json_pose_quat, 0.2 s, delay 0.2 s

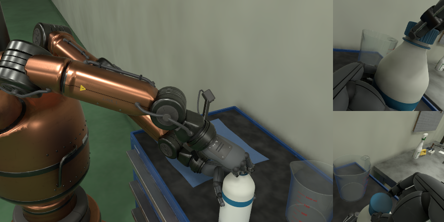R 764 -162 197, 26 50 -83, 89 -45 0, 17, tips 13 18 104, 12 59 105, 5 38 53, -8 36 47. L 767 -158 94, 52 -77 -37, -83 -55 -1, 63, tips 13 -1 105, 18 -76 106, 3 -76 105, -11 -77 102. Camera 796 -711 645, -30 81 -51, 94 35 -1
{"right": {"position": [0.764, -0.162, 0.197], "rotation": [0.153, -0.814, -0.501, -0.251], "gripper": 0.017, "thumb": [0.013, 0.018, 0.104], "index": [0.012, 0.059, 0.105], "middle": [0.005, 0.038, 0.053], "ring": [-0.008, 0.036, 0.047]}, "left": {"position": [0.767, -0.158, 0.094], "rotation": [0.262, 0.728, -0.392, 0.497], "gripper": 0.063, "thumb": [0.013, -0.001, 0.105], "index": [0.018, -0.076, 0.106], "middle": [0.003, -0.076, 0.105], "ring": [-0.011, -0.077, 0.102]}}

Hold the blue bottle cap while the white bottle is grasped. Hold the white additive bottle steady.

{"right": {"position": [0.765, -0.165, 0.197], "rotation": [0.193, -0.722, -0.623, -0.230], "gripper": 0.002, "thumb": [0.016, 0.060, 0.083], "index": [0.021, 0.016, 0.079]}, "left": {"position": [0.767, -0.159, 0.094], "rotation": [0.265, 0.728, -0.392, 0.496], "gripper": 0.048, "thumb": [0.016, -0.050, 0.093], "index": [0.017, -0.047, 0.102], "middle": [0.004, -0.061, 0.103], "ring": [-0.010, -0.068, 0.102]}}
